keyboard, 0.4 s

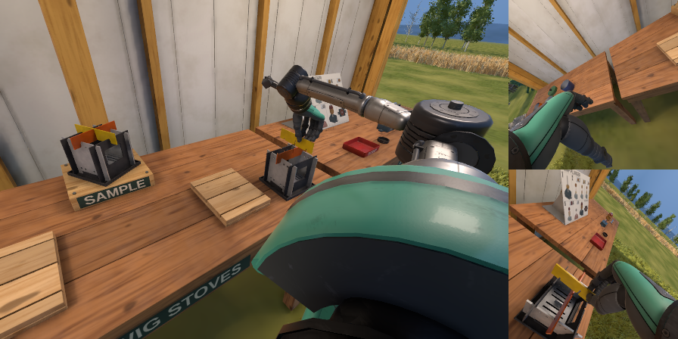R 175 311 695, 3 100 6, 73 -7 68, 0, tips 15 40 124, 20 54 125, 4 52 125, -12 51 121, -28 51 109. L -505 165 -305, 0 100 0, 86 0 -51, 96, tips 15 12 123, 21 -106 124, 4 -106 125, -13 -107 122, -28 -104 102. Base. Head -59 30. Camera 506, 4 54 84, 100 -7 0

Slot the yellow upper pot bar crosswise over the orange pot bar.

R> a2 f4 w3 i2 q3 j1
